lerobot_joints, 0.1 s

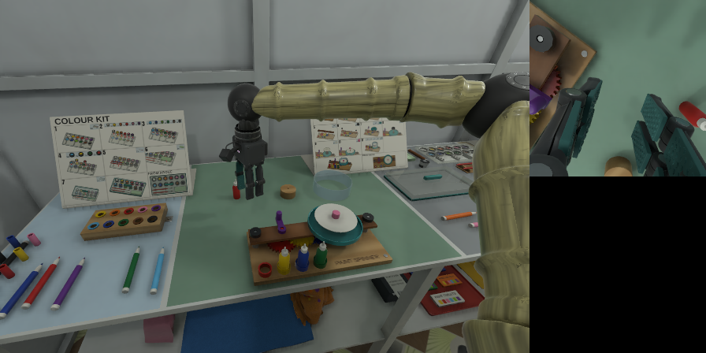R joints 120 39 73 110 -66 -85 139, 663 -91 931, -2 1 -100, 95 30 -1, 43. Torso joints 436. Base. Camera 137 -20 1305, 82 -18 -54, -21 -98 0
{"j1.pos": 119.9, "j2.pos": 38.7, "j3.pos": 73.4, "j4.pos": 109.7, "j5.pos": -66.4, "j6.pos": -85.3, "j7.pos": 138.9, "grip.pos": 39, "t1.pos": 435.6, "forward.pos": 0.0, "left.pos": 0.0, "turn_left.pos": 0.0}

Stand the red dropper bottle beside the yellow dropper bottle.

{"j1.pos": 117.5, "j2.pos": 34.9, "j3.pos": 72.9, "j4.pos": 102.3, "j5.pos": -67.9, "j6.pos": -84.8, "j7.pos": 135.3, "grip.pos": 39, "t1.pos": 436.4, "forward.pos": 0.0, "left.pos": 0.0, "turn_left.pos": 0.0}
